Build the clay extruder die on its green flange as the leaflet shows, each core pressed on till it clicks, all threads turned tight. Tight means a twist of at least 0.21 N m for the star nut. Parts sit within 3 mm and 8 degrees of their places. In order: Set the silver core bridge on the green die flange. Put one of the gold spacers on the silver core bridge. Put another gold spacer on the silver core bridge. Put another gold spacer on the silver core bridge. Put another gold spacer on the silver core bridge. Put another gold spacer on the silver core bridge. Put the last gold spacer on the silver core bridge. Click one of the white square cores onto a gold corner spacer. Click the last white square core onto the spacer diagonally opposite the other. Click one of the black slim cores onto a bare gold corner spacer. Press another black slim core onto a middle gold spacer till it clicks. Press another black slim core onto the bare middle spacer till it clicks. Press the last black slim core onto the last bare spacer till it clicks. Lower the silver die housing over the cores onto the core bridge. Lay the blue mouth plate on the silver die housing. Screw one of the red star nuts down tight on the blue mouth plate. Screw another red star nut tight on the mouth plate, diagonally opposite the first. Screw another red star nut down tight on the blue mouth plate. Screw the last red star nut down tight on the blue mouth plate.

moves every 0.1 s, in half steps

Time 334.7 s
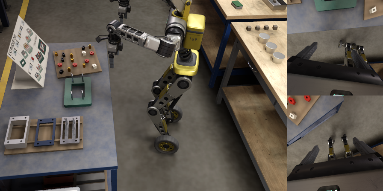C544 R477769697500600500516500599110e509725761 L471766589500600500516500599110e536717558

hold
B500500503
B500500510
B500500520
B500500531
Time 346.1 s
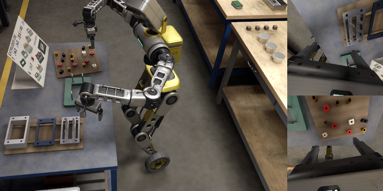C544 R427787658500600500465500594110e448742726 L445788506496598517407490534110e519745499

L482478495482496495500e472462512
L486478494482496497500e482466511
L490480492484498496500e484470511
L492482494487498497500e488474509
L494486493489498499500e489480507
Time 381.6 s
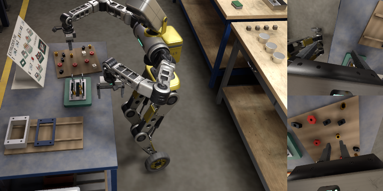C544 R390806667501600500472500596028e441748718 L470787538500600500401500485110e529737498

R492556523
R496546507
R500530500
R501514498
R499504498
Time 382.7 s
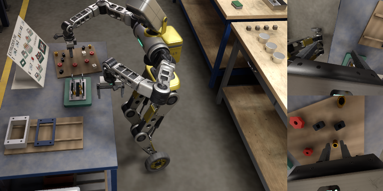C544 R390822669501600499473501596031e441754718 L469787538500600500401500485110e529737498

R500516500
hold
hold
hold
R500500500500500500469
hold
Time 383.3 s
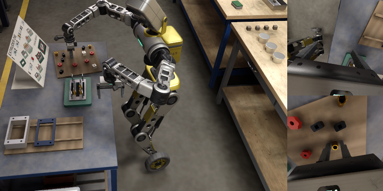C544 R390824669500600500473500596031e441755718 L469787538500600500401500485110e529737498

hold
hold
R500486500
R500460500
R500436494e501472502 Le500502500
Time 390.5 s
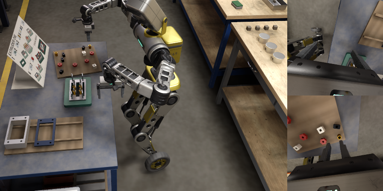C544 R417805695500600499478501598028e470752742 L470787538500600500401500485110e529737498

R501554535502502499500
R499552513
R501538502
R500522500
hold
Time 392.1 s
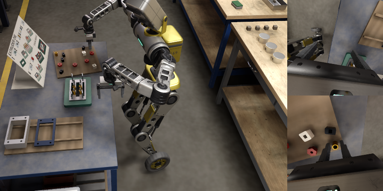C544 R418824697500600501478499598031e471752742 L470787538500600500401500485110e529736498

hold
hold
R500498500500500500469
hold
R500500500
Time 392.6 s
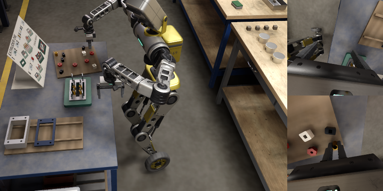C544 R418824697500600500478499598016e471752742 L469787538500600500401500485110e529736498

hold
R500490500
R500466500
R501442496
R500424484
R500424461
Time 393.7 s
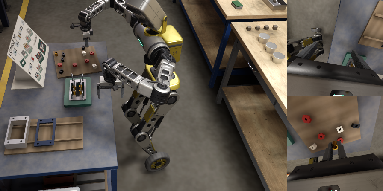C544 R417802669500600501478499598016e453748731 L469787538500600500401500485110e529736498

R500490373
R500494373
R500498371
R500500371
R500500371
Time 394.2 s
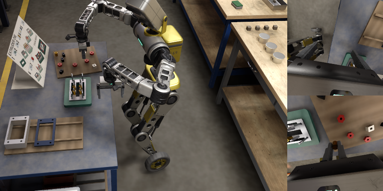C544 R417801635501600500479500598016e433746705 L469787538500600500401500485110e529736498

R500500373
R501500375e473490379
R500500380
R499504392
R498516418
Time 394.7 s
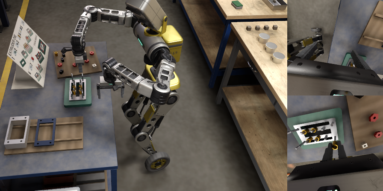C544 R418801603501600500479500598016e427745674 L470787538500600500401500485110e529736498

R498524447
R498524476
R498518494
R498510501
hold
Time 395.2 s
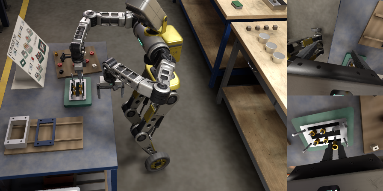C544 R418806595500600500479500598016e427747667 L469787538500600500401500485110e529736498

hold
hold
R500510500
R500522500
R500536500
R500544500
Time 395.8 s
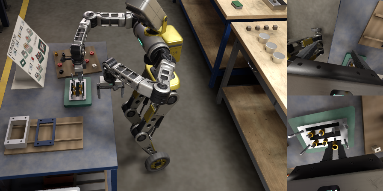C544 R417810595500600500479500598016e427749667 L470787538500600500401500485110e529736498

R500544500
R500538500
R500528500
R500518500501500502500
R500508500
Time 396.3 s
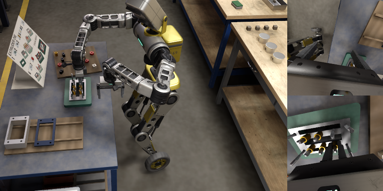C544 R417819595500600500479500598016e427754666 L470787538500600500401500485110e529736498

hold
hold
R500500500
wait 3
R500500500500500500512
hold
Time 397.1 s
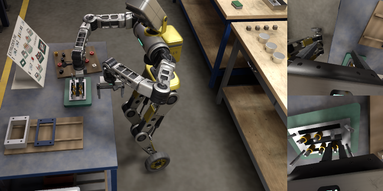C544 R417819595499600500479500598028e427754666 L470787538500600500401500485110e529736498

hold
hold
R500492500
R500468500
R499442502
R496422507
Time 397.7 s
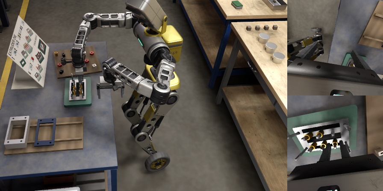C544 R417813595499600500479500598028e427751667 L469787538500600500401500485110e529736498

R485424521499502498500
R465448547499506498500
R445476573500508500500
R434494593500508500500
R428502601502508499500
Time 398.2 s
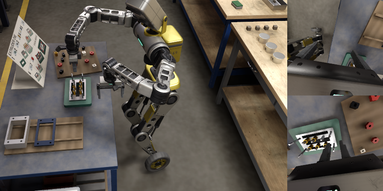C544 R407801610500600499484501599028e427746680 L469787538500600500401500485110e529736498

R427504603502510499500
R424504602500510500500
R424504602500510500500
R425504604500510500500
R427502603502508499500
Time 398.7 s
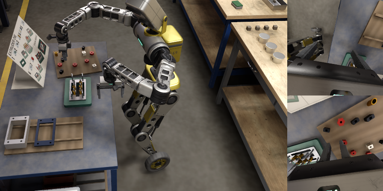C544 R387802638500600499493501600028e430747696 L470787538500600500401500485110e529736498

R427502603502508499500
R426502601501510502500
R428506599501510502500
R434512591500508500500
R447524573500506500500
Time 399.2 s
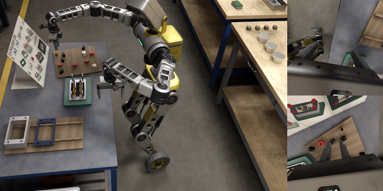C544 R368803664501600499501501600028e431749699 L470787538500600500401500485110e529736498

R467546544501504502500
R482556519
R495548504
R498532501
R500516500
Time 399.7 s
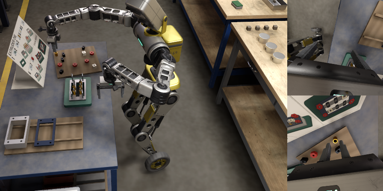C544 R363815671500600500502500600028e430754697 L469787538500600500401500485110e529736498

R500506500500502500500
hold
hold
R500522500500500500503
R500542500
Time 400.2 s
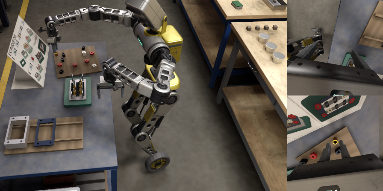C544 R363817671500600500503500600031e430755697 L470787538500600500401500485110e529736498

R500544500502498499500
R500532500
R502516499
R500506500
hold
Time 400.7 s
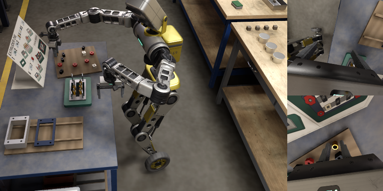C544 R364824671501600500502500600031e430758695 L470787538500600500401500485110e529736498

hold
R500500500500500500469
hold
hold
hold
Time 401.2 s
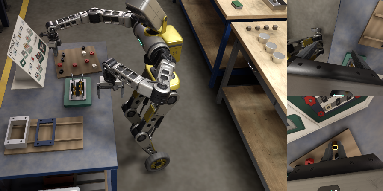C544 R363824671501600500502500600016e430758695 L469787538500600500401500485110e529736498

R500494500
R500472500
R501448498e503468512
R507426488
R515418473
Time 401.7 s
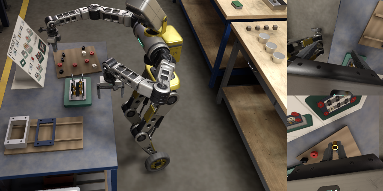C544 R364812669500600500502500600016e430753697 L469787538500600500401500485110e529736498

R532434443
R549456416
R561468398500500500500
R564472393
R565482391
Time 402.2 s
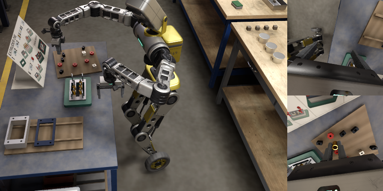C544 R378801645500600501503499600016e430747696 L470787538500600500401500485110e529736498

R565490389
R565496389
R565498389
R565500389
R565502389e495490429
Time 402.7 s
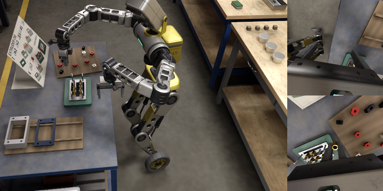C544 R396800615500600501503499600016e427746682 L469787538500600500401500485110e529736498

R562502394e498492426
R558502401
R545512423
R531522446498500501500
R515524473
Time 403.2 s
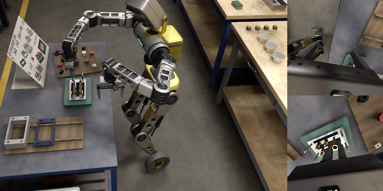C544 R408804594500600500503500600016e427746664 L470787538500600500401500485110e529736498

R508520490
R501512498
R500506500
hold
hold
hold
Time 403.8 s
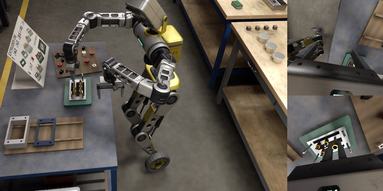C544 R408806594500600500503500600016e427748663 L470787538500600500401500485110e529736498

R500510500
R500524500
R500538500
R500544500
R500542500
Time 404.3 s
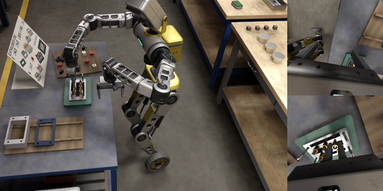C544 R408814594500600500503500600016e427751663 L469787538500600500401500485110e529736498

R500536500
R500528500
R500518500
R500508500
hold
hold
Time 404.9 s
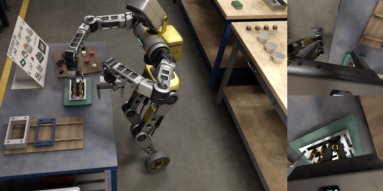C544 R408819594500600500503500600016e428754663 L470787538500600500401500485110e529736498

R500504500500500500512
hold
hold
hold
R500484500
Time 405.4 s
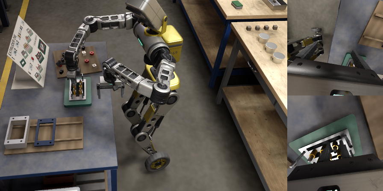C544 R408820594500600500503500600028e428755663 L470787538500600500401500485110e529736498

R500458500
R501432504
R505416511500498500500
R515426533502490499500
R531458566502478499500
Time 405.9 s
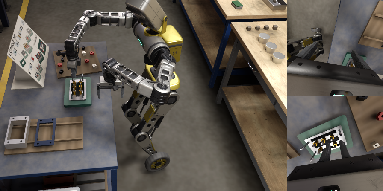C544 R410803597500600500500500600028e427747667 L470787538500600500401500485110e529736498

R544486594500470500500
R553498610500464500500
R557504617500462500500
R558506619501462498500
R555510616501462498500
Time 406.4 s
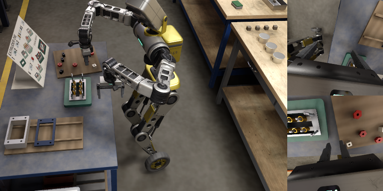C544 R423802625499600500468500595028e430746697 L470787538500600500401500485110e529736498

R551514608502464499500e546502606
R542530584502472499500
R526552551501484498500
R511560524501492498500
R502548508
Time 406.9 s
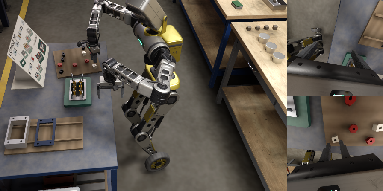C544 R432813644499600500449500586028e439750715 L469787538500600500401500485110e529736498

R501528502
R500514500
hold
hold
hold
R500524500500500500509
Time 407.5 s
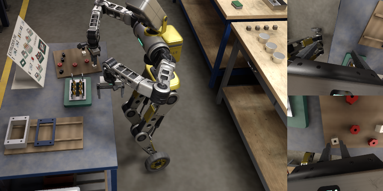C544 R432815644499600500449500586028e439752715 L470787538500600500401500485110e529736498

R500546500
R500548500
R500534500
R500518500
hold
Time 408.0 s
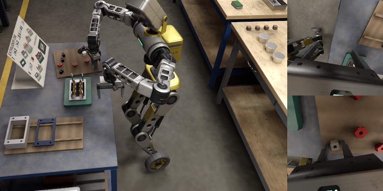C544 R432825644500600500449500586037e438756714 L470787538500600500401500485110e529736498

hold
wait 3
R500500500500500500463
hold
hold
hold
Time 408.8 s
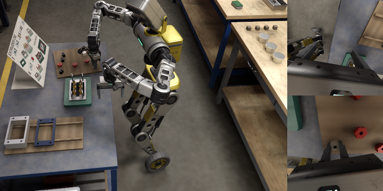C544 R432825644500600500449500586023e438756714 L469787538500600500401500485110e529736498

R500486500
R500464500
R498440494
R498422486499502498500
R493422460499506498500e478464465 Le500502500
